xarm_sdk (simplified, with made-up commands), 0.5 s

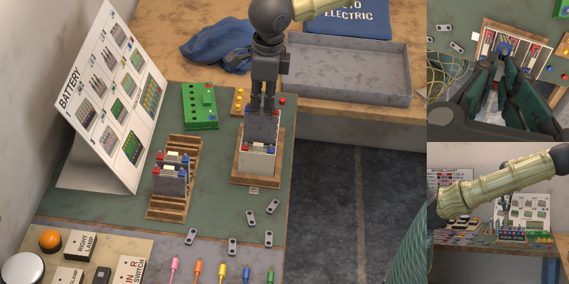R 601 -233 219, 0 -1 -100, 42 -91 0, 12. Camera 124 715 1133, 38 -60 -70, -83 -55 2
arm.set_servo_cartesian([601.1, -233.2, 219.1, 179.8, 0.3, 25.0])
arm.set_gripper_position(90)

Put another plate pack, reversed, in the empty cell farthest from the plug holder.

arm.set_servo_cartesian([599.8, -234.3, 174.2, 179.6, -0.2, 25.0])
arm.set_gripper_position(1)
